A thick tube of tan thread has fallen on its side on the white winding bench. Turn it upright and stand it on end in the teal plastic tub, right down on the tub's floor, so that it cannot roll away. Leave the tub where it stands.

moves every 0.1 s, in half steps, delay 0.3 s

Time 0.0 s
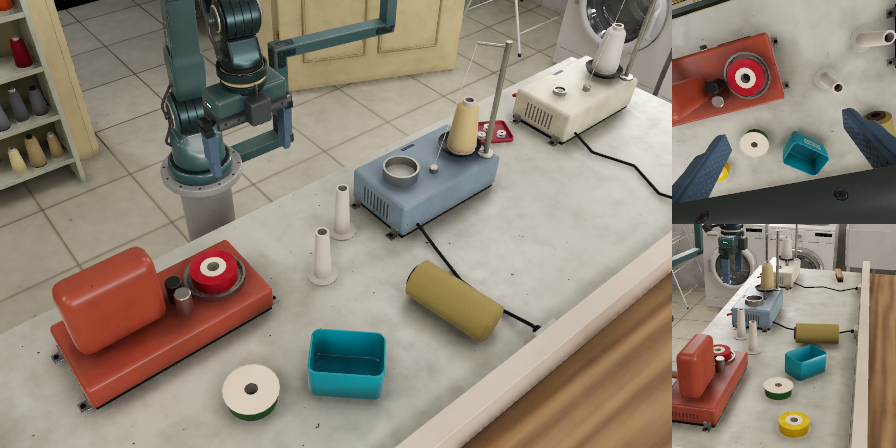C543 R469647441500600500580500560110

hold
R514504500
R538512497
R568524496498498498500
R592536495496498496500
R606542495492496492500
R606546493490494490500
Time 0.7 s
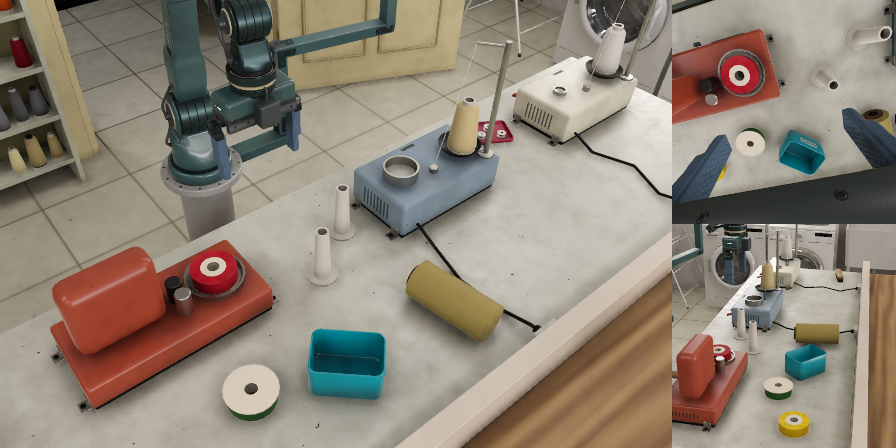C543 R474648441500600500580500560110

R606552493490494488500
R606556495490494488500
R604558495488494488500
R600560493486492488500
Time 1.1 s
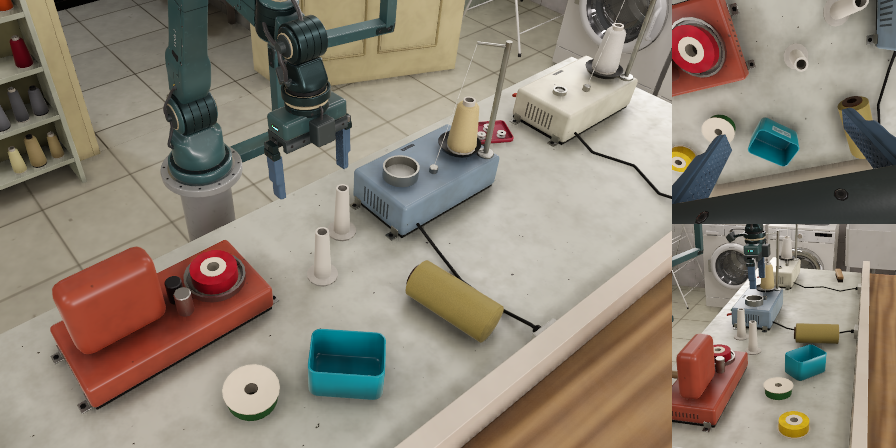C543 R492656440504600495578500562110

R598566493488492486500
R596568493488494486500
R594570493488494486500
R592574491486492486500
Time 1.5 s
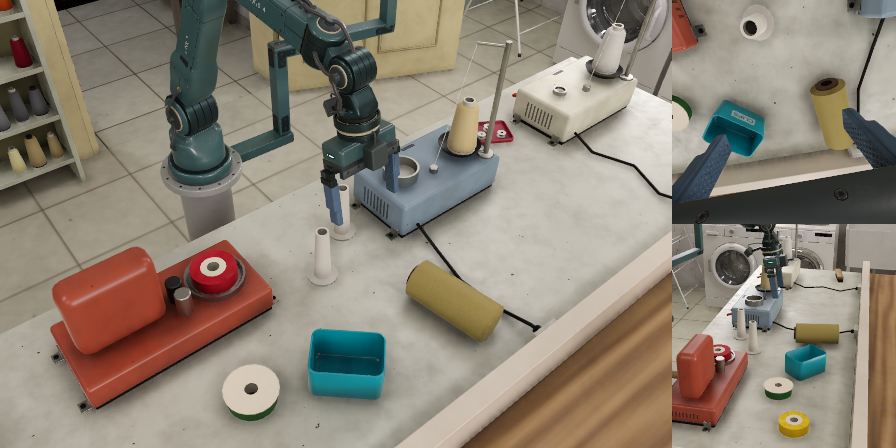C543 R516669438513598486575500566110

R586578489484492486500
R582582488484492486500
R568576486486492486500
R552568486488492486500
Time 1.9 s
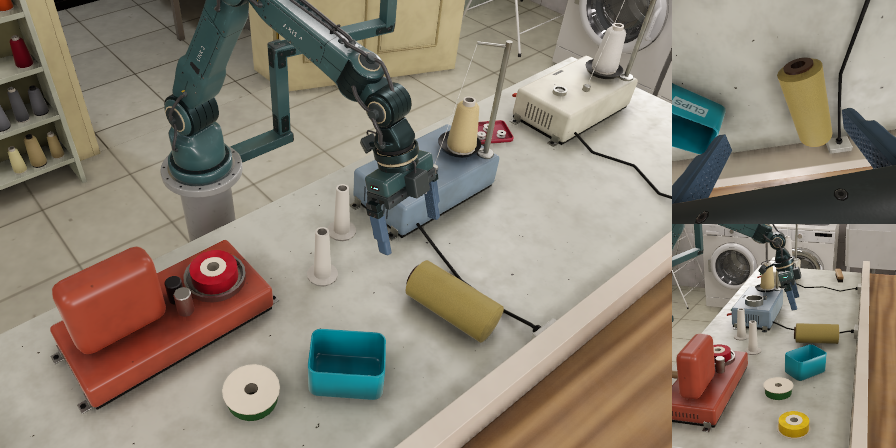C543 R535684437522595478572499570110

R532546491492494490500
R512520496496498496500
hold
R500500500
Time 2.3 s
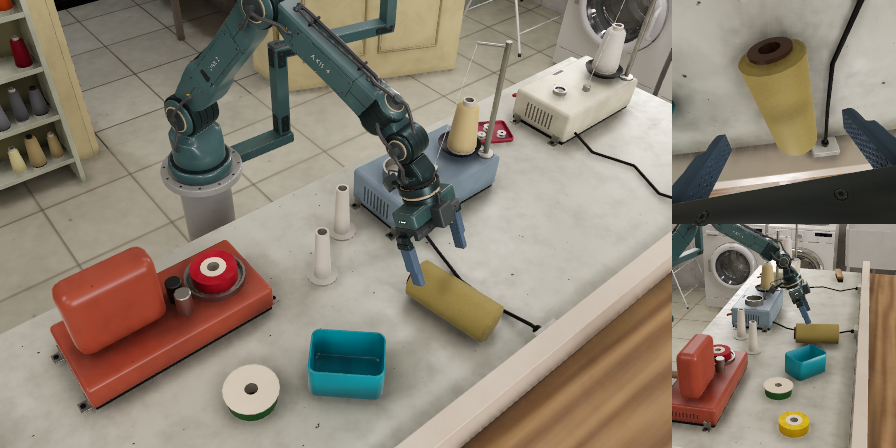C543 R548699434532590471568500574110

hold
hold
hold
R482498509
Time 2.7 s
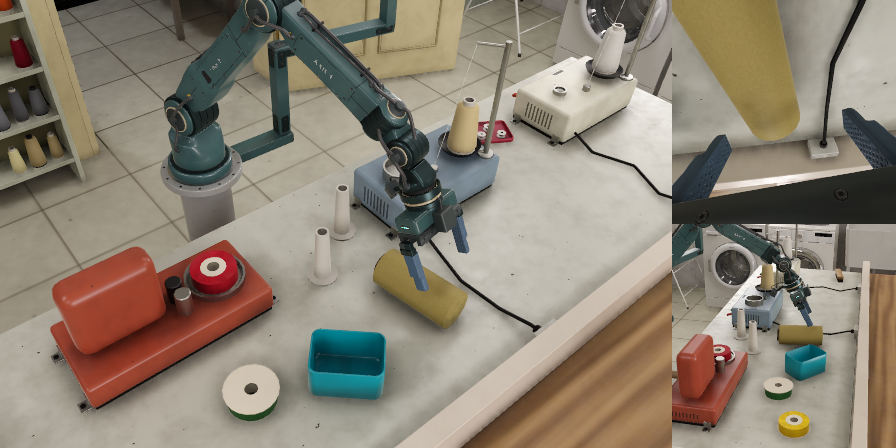C543 R548700434533590470567500574110

R463496517502500502500
R443492528502500504500
R433492534504500504500
R439498532504500504500
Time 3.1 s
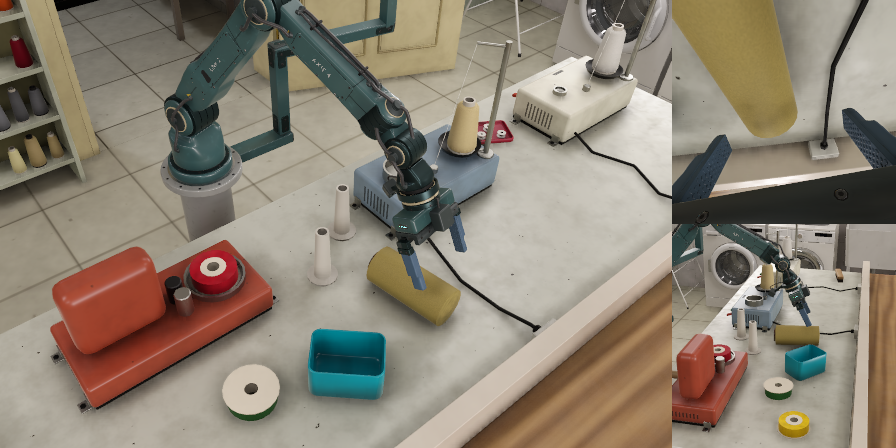C543 R546700435533590470567500574110

R453508523504500504500
R474510513
R490504504502500502500
hold
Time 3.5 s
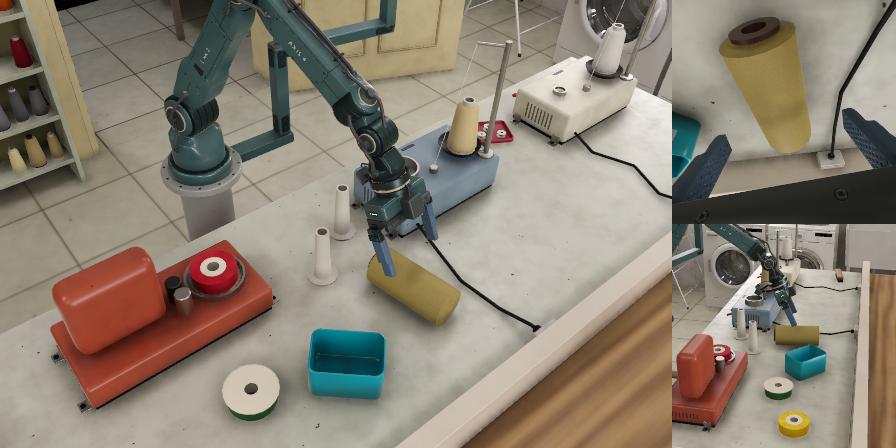C543 R535699441531591472567500574110

hold
hold
R504526496
R508554492
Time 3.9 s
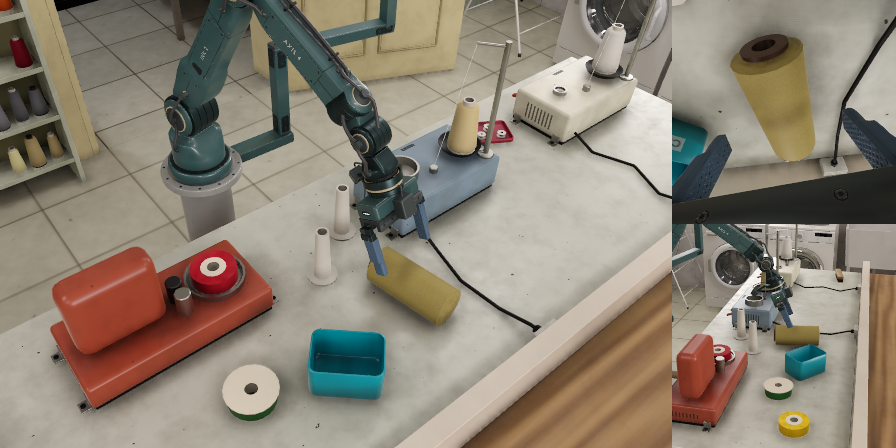C543 R532700442529592474567500574110

R510574490
R512576490
R510564492
R508546494
R504522498
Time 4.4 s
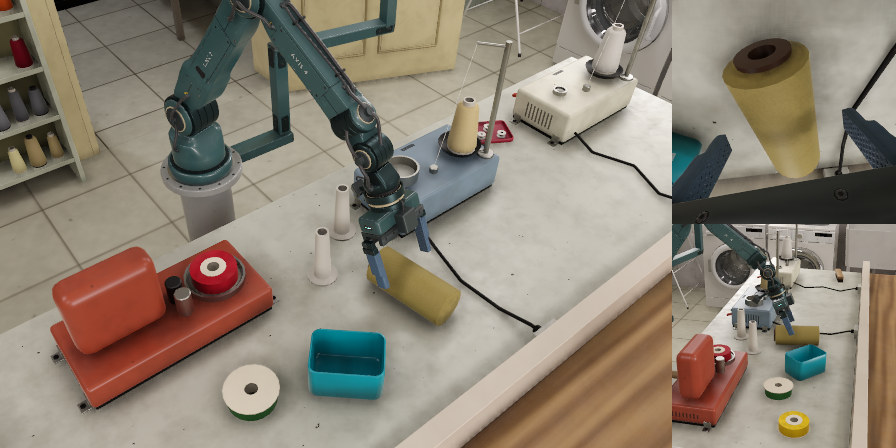C543 R533709441529592474567500574110

R500508500
R500500500
hold
hold
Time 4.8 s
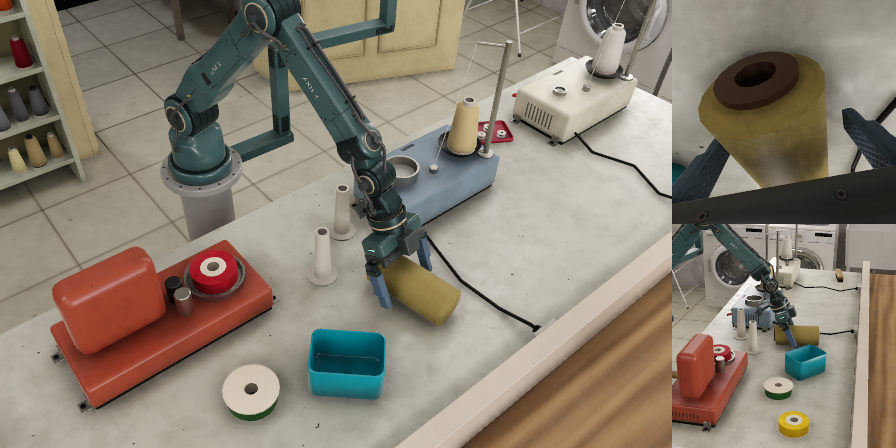C543 R535719440529592474567500574110

R500500500500500500460
R500500500500500500460
R500500500500500500460
R500500500500500500460
R500500500500500500463
hold
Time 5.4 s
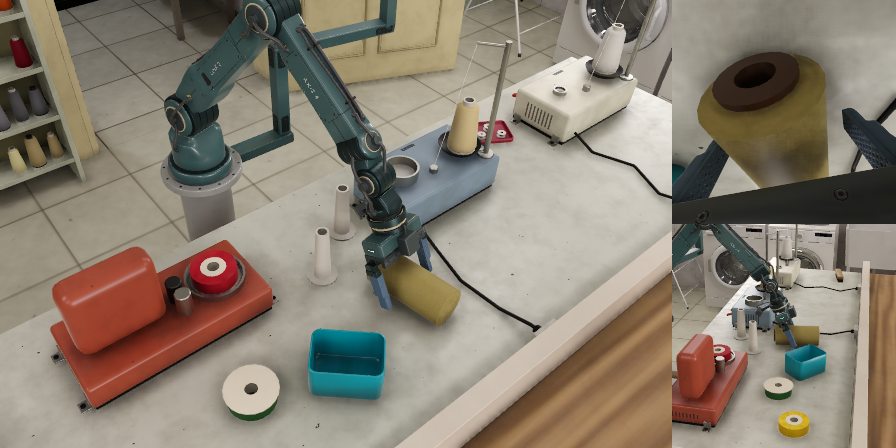C543 R535719440529592474567500574106

R500490500500498500500
R500474500500498502500
R496452494498494508500
R492436490496488514500
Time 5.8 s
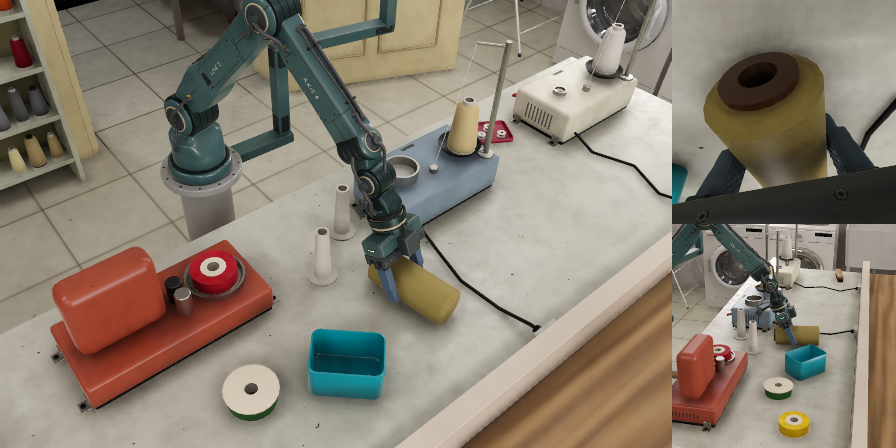C543 R535719439529592474567500574065

R488432484495482520500
R483442478493478526500
R481450475493476530500
R479458475493476530500
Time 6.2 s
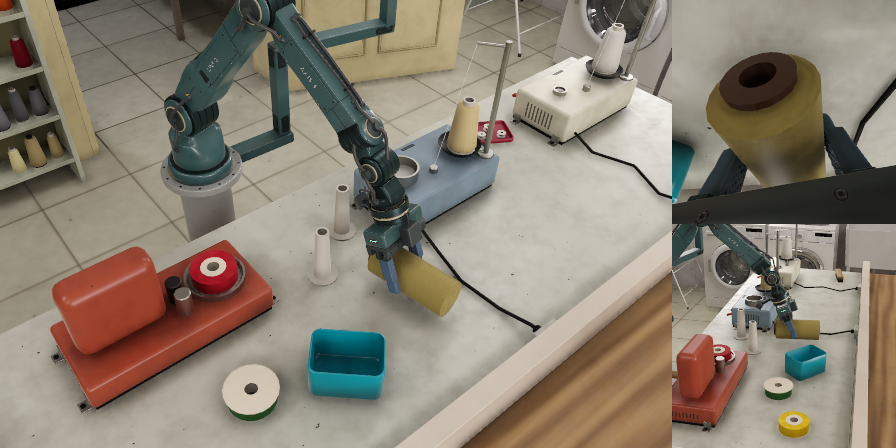C543 R534711439526593474564504577063

R479462473493476530500
R477464469493474530500
R477466467493476528500
R477468467493476528500
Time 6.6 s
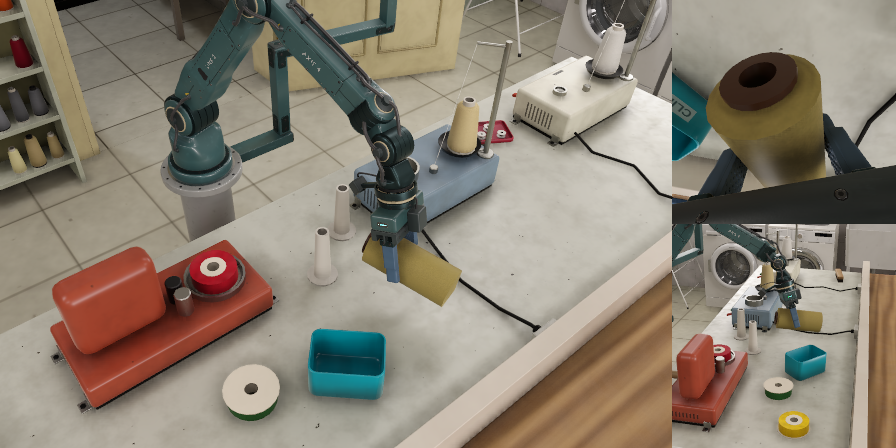C543 R530700434511596473548519586063

R475470465493476530500
R475470465493474530500
R475470463493474530500
R475474461493476530500
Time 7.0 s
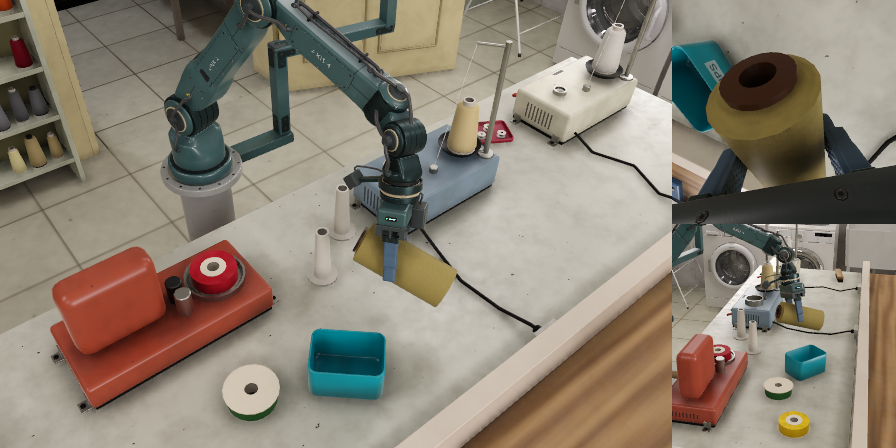C543 R525693427496595469527531591063

R475476461493476530500
R475476461493474530500
R475476461493474530500
R475480461493476530500
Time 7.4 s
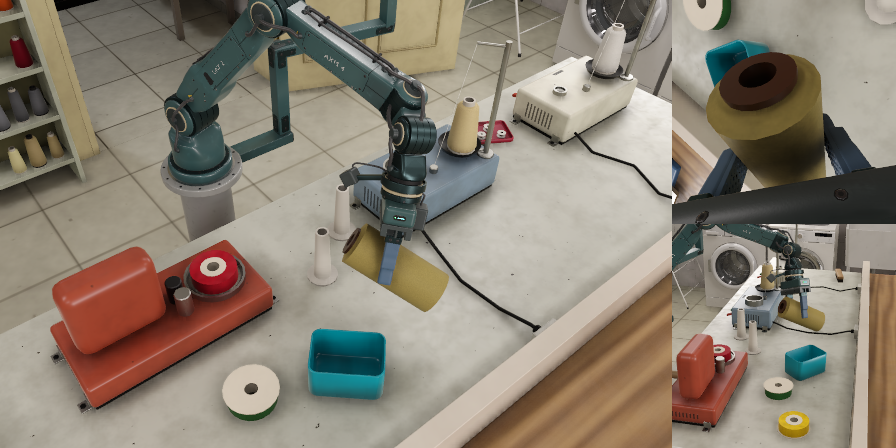C543 R520688420483591463504538592063

R475480463493476530500
R477482463493474530500
R479482463493474530500
R479486463493476530500
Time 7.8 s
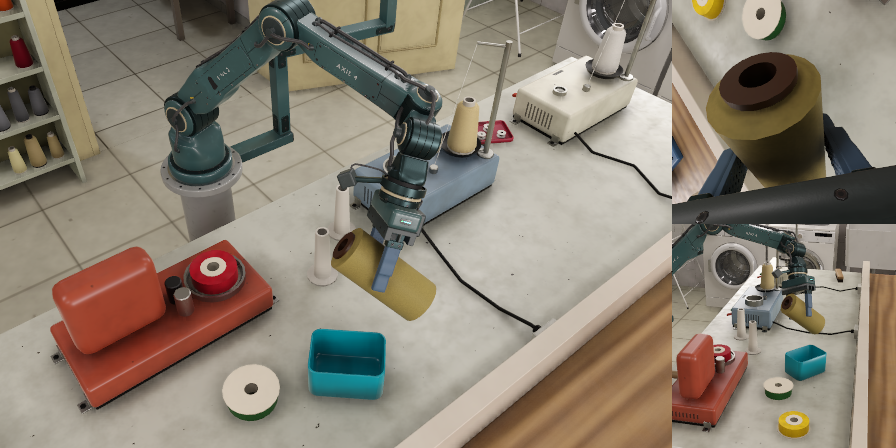C543 R515683412471584455479541589063

R481486465493476530500
R481488467493476530500
R483488468493474530500
R485490470493474530500
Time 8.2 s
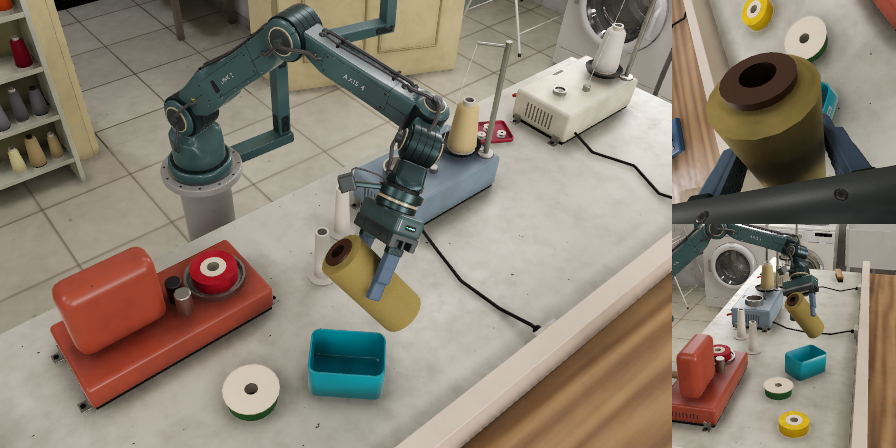C543 R510680404463575445455538581063

R489490474493476528500
R489492476493476528500
R491494478493476530500
R493494482495474530500
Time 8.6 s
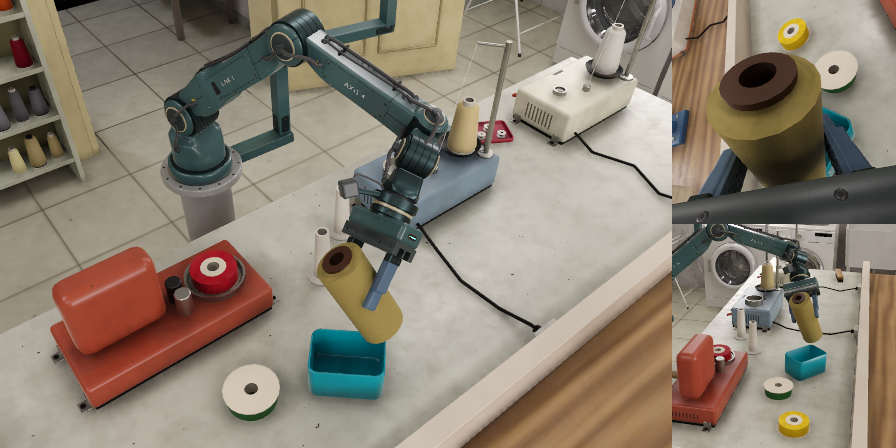C543 R507678398459565436437530571063

R496496486495476530500
R498496488493476528500
R502498492493478526500
R502498496495482522500
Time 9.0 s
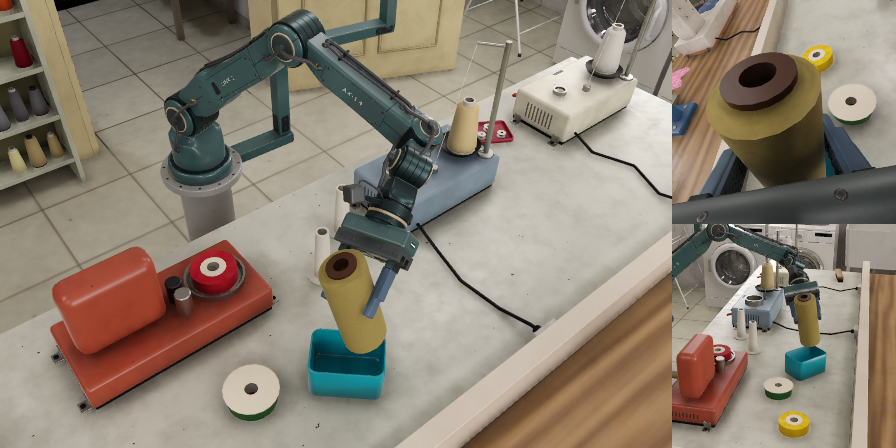C543 R505677393459552425419516556063

R502500500496488514500
R502500500
hold
hold
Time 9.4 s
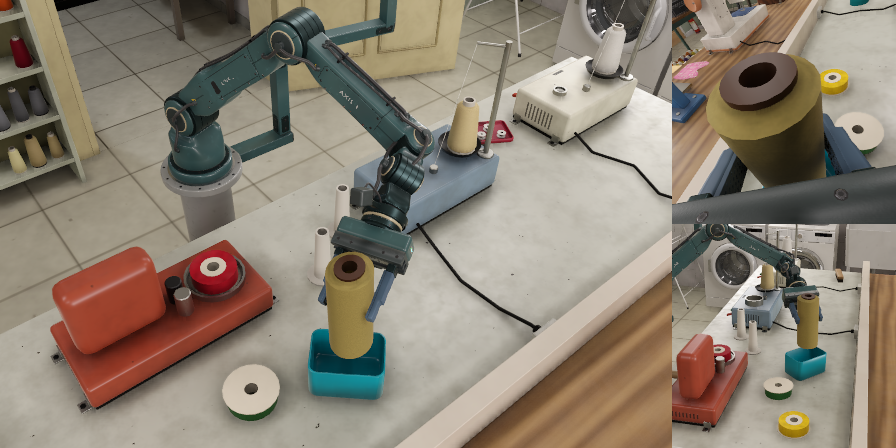C543 R505676391462541417409502542063

hold
R496516500
R496534500
R496546500500500502500
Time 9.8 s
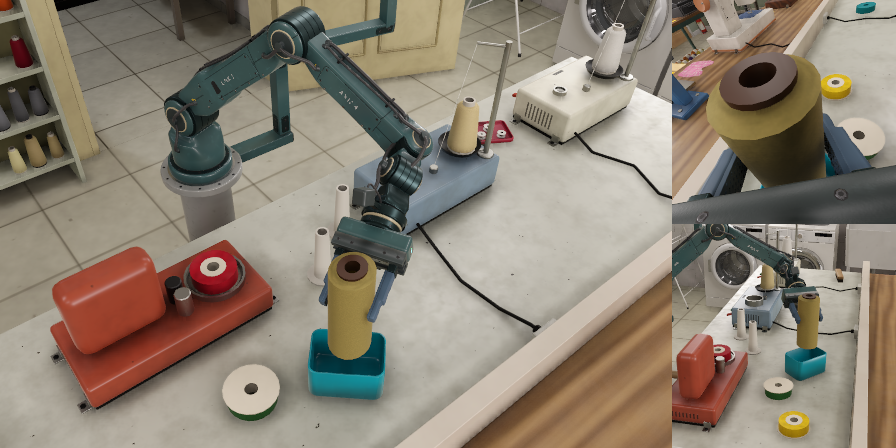C543 R505676391463539416408500540063

R498550500
R500556500
R500560500
R500556500
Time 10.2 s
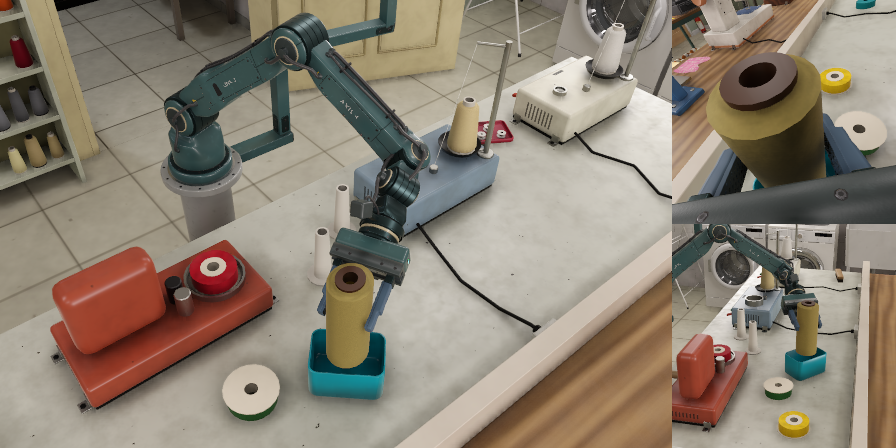C543 R504683391463539416408500540063

R500550500
R500538500
R500526500
hold
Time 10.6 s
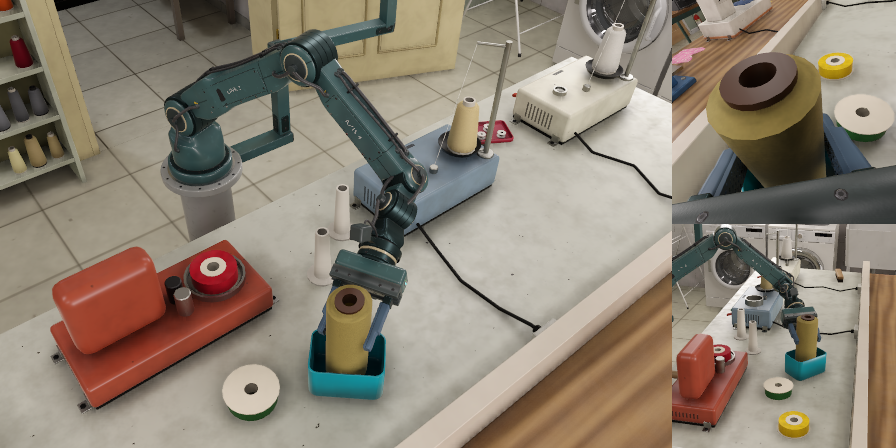C543 R504695391463539416408500540063

R500504500
hold
hold
R500504500500500500540
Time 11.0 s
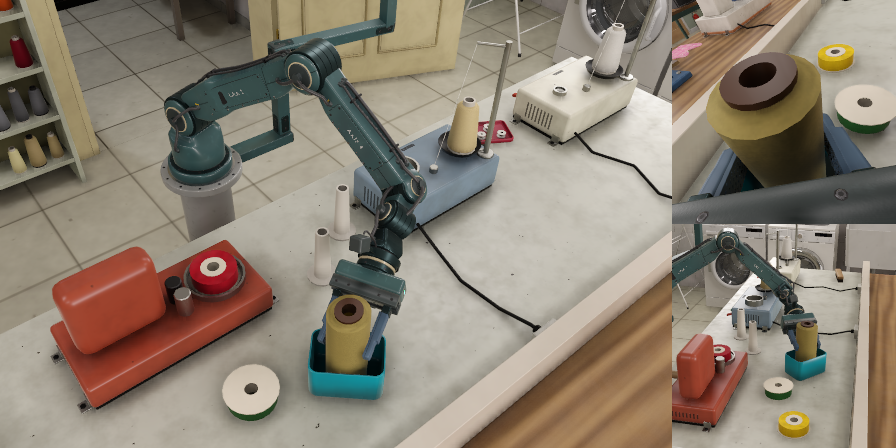C543 R504699391463539416408500540063

R500504500500500500540
R500504500500498500540
R500504500500498500540
R500500500500500500534
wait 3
